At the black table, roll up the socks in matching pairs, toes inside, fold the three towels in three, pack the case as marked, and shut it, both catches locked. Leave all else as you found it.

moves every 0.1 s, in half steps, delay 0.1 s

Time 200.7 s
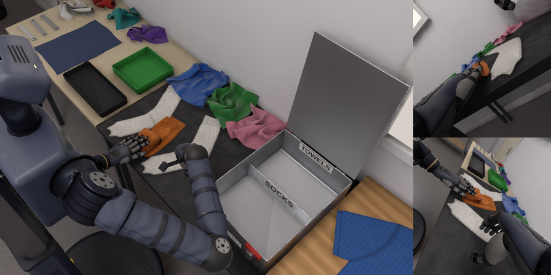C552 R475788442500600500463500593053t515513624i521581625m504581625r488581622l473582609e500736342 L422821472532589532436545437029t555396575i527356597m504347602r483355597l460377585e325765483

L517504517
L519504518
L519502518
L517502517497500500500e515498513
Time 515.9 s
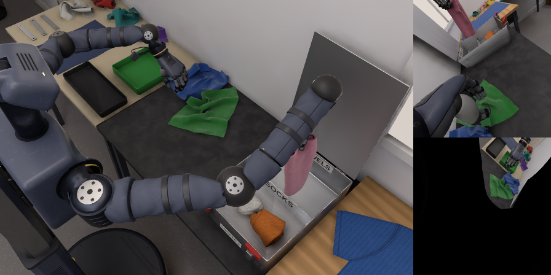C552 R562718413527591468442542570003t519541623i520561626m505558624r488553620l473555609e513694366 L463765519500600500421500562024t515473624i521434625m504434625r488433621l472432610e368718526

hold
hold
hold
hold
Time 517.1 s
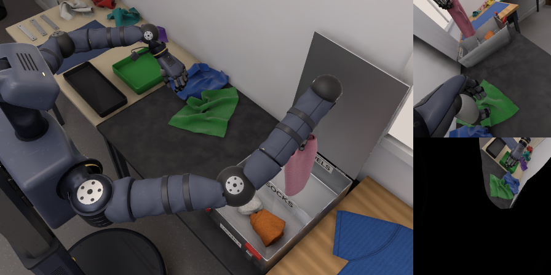C552 R562718413527591468442542570003t519541623i520561626m505558624r488553620l473555609e513694366 L463765519500600500421500562024t515473624i521434625m504434625r488433621l472432610e368718526

hold
hold
hold
hold
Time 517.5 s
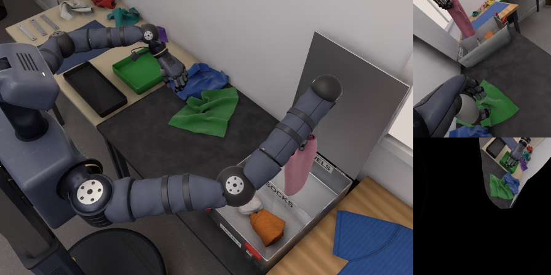C552 R562718413527591468442542570003t519541623i520561626m505558624r488553620l473555609e513694366 L463765519500600500421500562024t515473624i521434625m504434625r488433621l472432610e368718526

hold
hold
R503512482507500505500
R506526467515502510500
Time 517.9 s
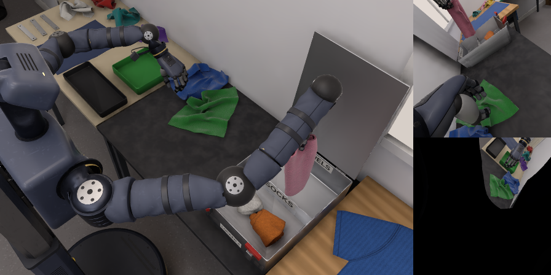C552 R562718413527591468442542570003t519541623i520561626m505558624r488553620l473555609e513694366 L463765519500600500421500562024t515473624i521434625m504434625r488433621l472432610e368718526

R508534457520506514500
R508534457519506515500
R507534459519504515500
R505532465518504513500
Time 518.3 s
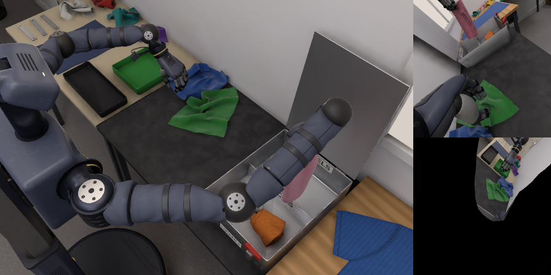C552 R563725406517596478441528576003t519542623i520562626m504558624r488553620l473555609e513699358 L463765519500600500421500562024t515473624i521434625m504434625r488433621l472432610e368718526

R503520478511502508500m500493497
hold
hold
hold
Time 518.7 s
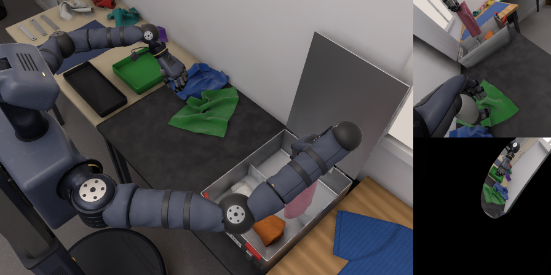C552 R564729401511599487441517579003t519542623i520562626m504558625r488553620l473555609e513702353 L463765519500600500421500562024t515473624i521434625m504434625r488433621l472432610e368718526

hold
hold
hold
hold
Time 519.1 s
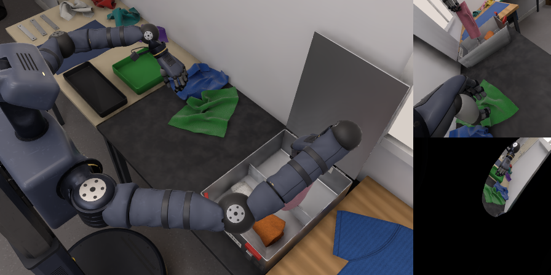C552 R564729401511598486441517579003t519542623i520562626m504558625r488553620l473555609e513702353 L463765519500600500421500562024t515473624i521434625m504434625r488433621l472432610e368718526

hold
B507500500
B521500500
R503502502 B536500500
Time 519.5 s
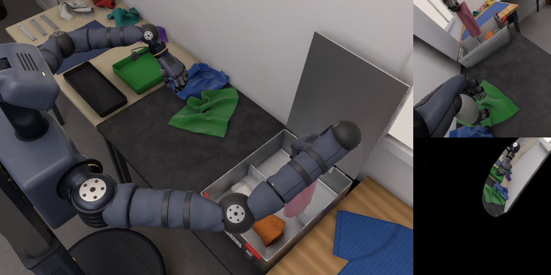C552 R564729401511598487441517579003t519542623i520562626m504558625r488553620l473555609e514702354 L463765519501600500421500562024t515473624i521434625m504434625r488433621l472432610e368718527

B546500500
B549500501
B545500501
B534500500
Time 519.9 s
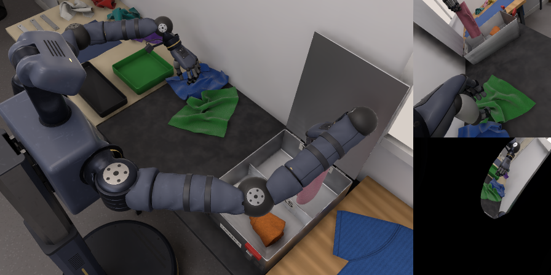C552 R578730414511598486441517579003t519542623i520562626m504558625r488553620l473555609e527702366 L477766532500600500421500562024t515473624i521434625m504434625r488433621l472432610e381718539

B518500500
hold
hold
hold
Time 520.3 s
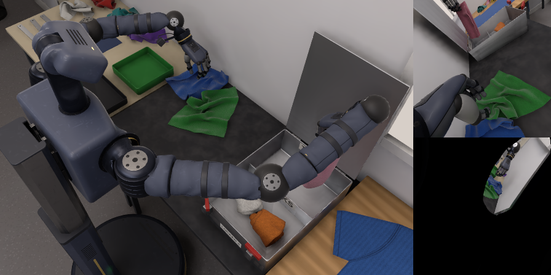C552 R585730421510598486440517578003t519542623i520562626m504558625r488553620l473555609e534702372 L484766539500600499421500562024t515473624i521434625m504434625r488433621l472432610e388718545

hold
hold
hold
hold
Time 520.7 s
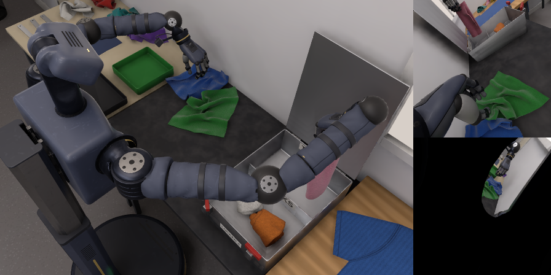C552 R584729420511598486440517578003t519542623i520562626m504558625r488553620l473555609e533702372 L483765538500600500421500562024t515473624i521434625m504434625r488433621l472432610e388718545

hold
hold
hold
hold
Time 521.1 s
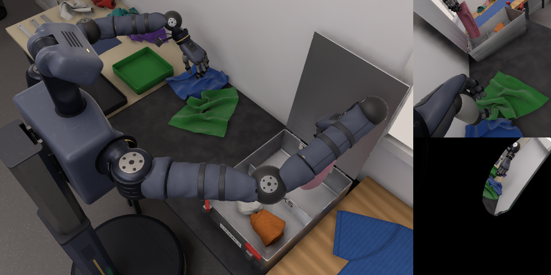C552 R584729420511598486440517578003t519542623i520562626m504558625r488553620l473555609e533702372 L483765538501600500421500562024t515473624i521434625m504434625r488433621l472432610e388718545

hold
hold
hold
hold
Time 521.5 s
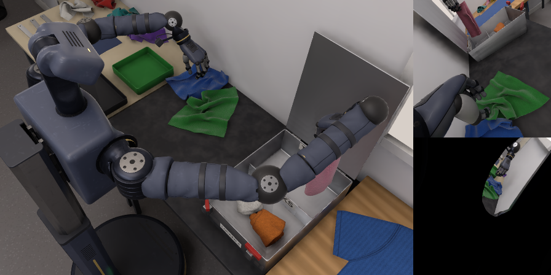C552 R584729420511598486440517578003t519542623i520562626m504558625r488553620l473555609e533702372 L483765538500600500421500562024t515473624i521434625m504434625r488433621l472432610e388718545

hold
hold
hold
hold
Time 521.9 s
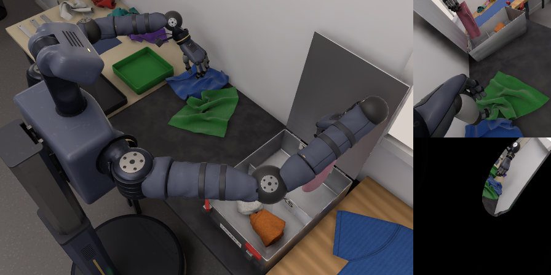C552 R584729420511598486440517578003t519542623i520562626m504558625r488553620l473555609e533702372 L483765538500600500421500562024t515473624i521434625m504434625r488433621l472432610e388718545

hold
hold
hold
hold
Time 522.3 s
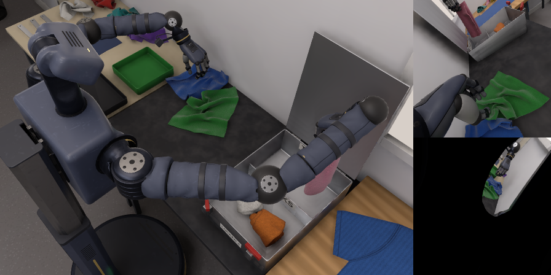C552 R584729420511598486440517578003t519542623i520562626m504558625r488553620l473555609e533702372 L483765538500600500421500562024t515473624i521434625m504434625r488433621l472432610e388718545

hold
hold
hold
hold
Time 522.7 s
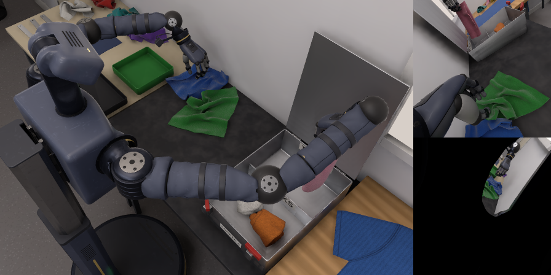C552 R584729420511598486440517578003t519542623i520562626m504558625r488553620l473555609e533702372 L483765538500600500421500562024t515473624i521434625m504434625r488433621l472432610e388718545

hold
hold
hold
hold
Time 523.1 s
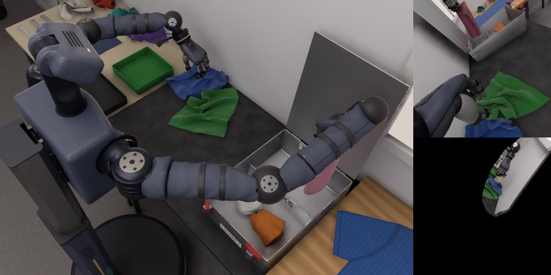C552 R584729420511598486440517578003t519542623i520562626m504558625r488553620l473555609e533702372 L483765538500600500421500562024t515473624i521434625m504434625r488433621l472432610e388718545

hold
hold
hold
hold
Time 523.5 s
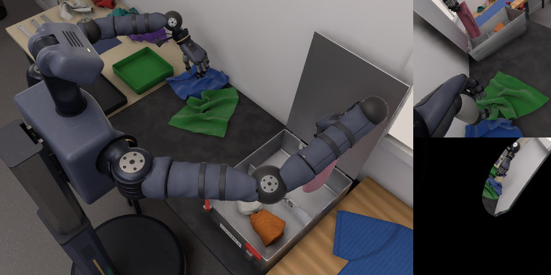C552 R584729420511598486440517578003t519542623i520562626m504558625r488553620l473555609e533702372 L483765538500600500421500562024t515473624i521434625m504434625r488433621l472432610e388718545

hold
hold
R501502498
R506520492
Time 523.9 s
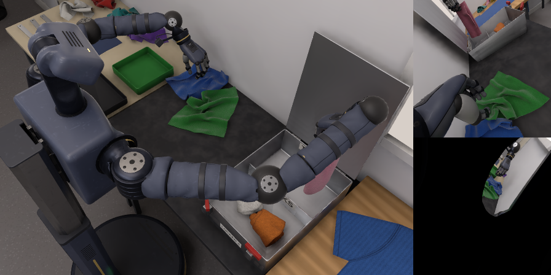C552 R584729420511598486440517578003t519542623i520562626m504558625r488553620l473555609e533702372 L483765538500600500421500562024t515473624i521434625m504434625r488433621l472432610e388718545

R513540485
R518550478
R519550479
R518550481
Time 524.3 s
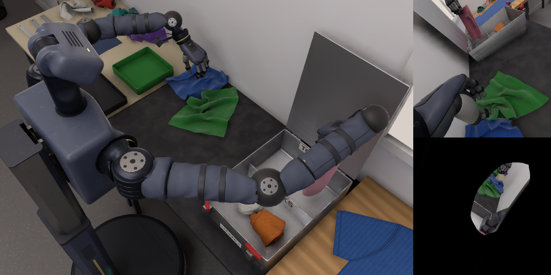C552 R586736417511598486440517578003t519542623i520562626m504558625r488553620l473555609e533705371 L483765538500600500421500562024t515473624i521434625m504434625r488433621l472432610e388718545

R515550481
R515548481500502500500
R514546483
R505538496498502499500
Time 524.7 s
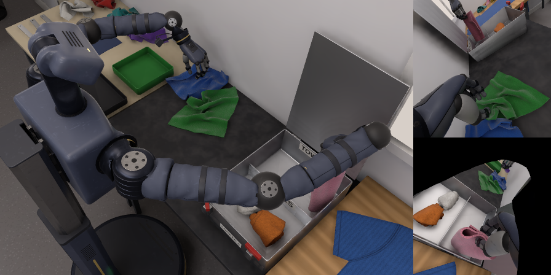C552 R590747413510599486441517579003t519542623i520562626m504558625r488553620l473555609e533709371 L483765538500600500421500562024t515473624i521434625m504434625r488433621l472432610e388718545

R493528510497502498500
R487522518495502497500
R485522521495502497500
R477522530495502497500
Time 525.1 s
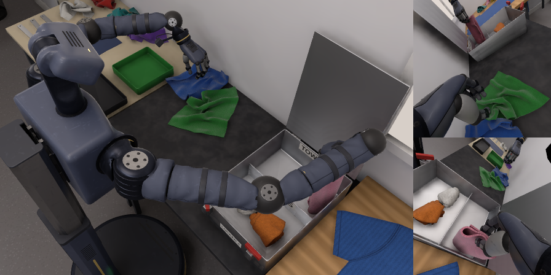C552 R590754414511598484442520579003t519542623i520562626m504558625r488553620l473555609e533712370 L483765538500600500421500562024t515473624i521434625m504434625r488433621l472432610e388718545

R469522542493502495500
R464522548493502495500e497508491
R464520548493500495500
R462520547492500494500
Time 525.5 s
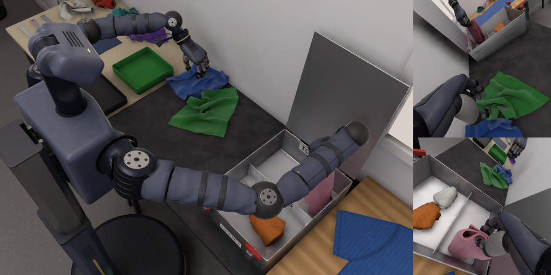C552 R584759422514597479444525579003t519542623i520562626m504558625r488553620l473555609e532715368 L483765538500600500421500562024t515473624i521434625m504434625r488433621l472432610e388718545

R464522548493502495500
R471524541
R476526534498502499500i500480493
R478530531
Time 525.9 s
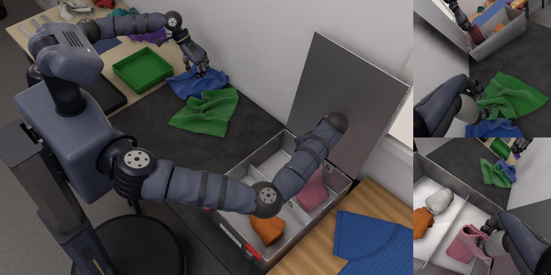C552 R577764431517595475446530578003t519542623i520562626m504558624r488553620l473555609e532717370 L483765538500600500421500562024t515473624i521434625m504434625r488433621l472432610e388719545

R478528531
R478528531503502500500t500525487
R478530531
R478538531507500505500
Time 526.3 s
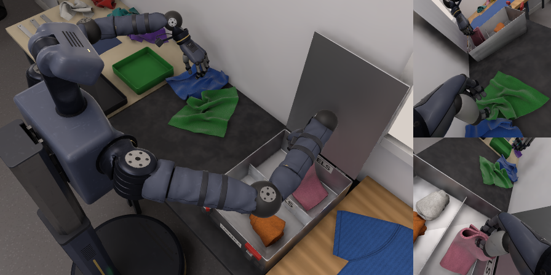C552 R572770438517595474447531579003t519542623i519561626m504558624r488553620l473555609e532720372 L483765538500600500421500562024t515473624i521434625m504434625r488433621l472432610e388718545

R478546531511500508500
R478550531515500510500
R481550531518500510500
R486546524516500509500
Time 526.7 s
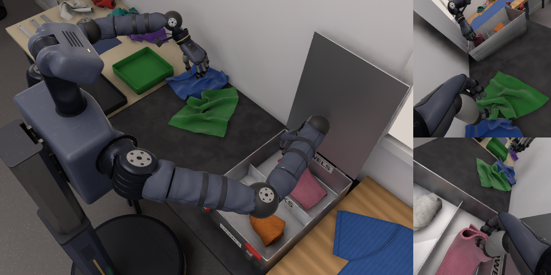C552 R567779445512597481446523581003t519542623i519562626m504558624r488553620l473555609e531726374 L483765538500600500421500562024t515473624i521434625m504434625r488433621l472432610e388718545

R489542516511500508500e494520505
R490538515510500507500e495516507
R491538513510500507500e494518505
R491538513511500505500
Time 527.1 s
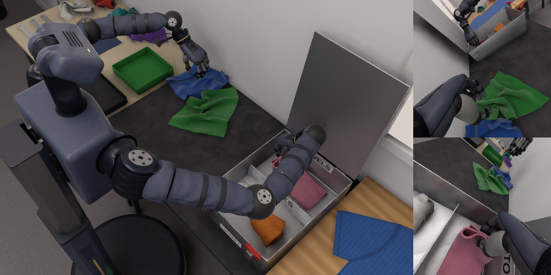C552 R564789450506599490444511582003t519542623i519562626m504558625r488553620l473555609e530730375 L483765538500600500421500562024t515473624i521434625m504434625r488433621l472432610e388718545

R492536511511500505500t500525488i501479492
R494522508
hold
hold
